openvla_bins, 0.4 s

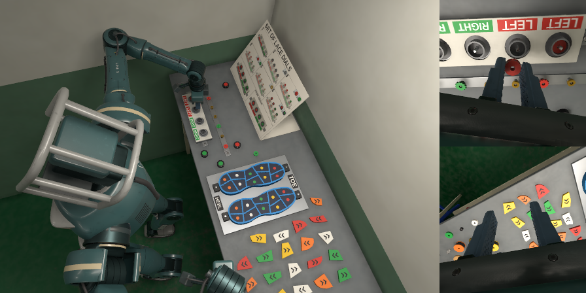R 7 362 765, -3 45 89, -4 -89 45, 44. L -94 -186 1310, -4 46 89, -4 -89 45, 20. Base. Camera 1156, 3 -46 -89

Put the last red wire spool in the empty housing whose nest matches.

128 128 128 128 128 128 102 127 124 131 128 128 128 37 128 128 128
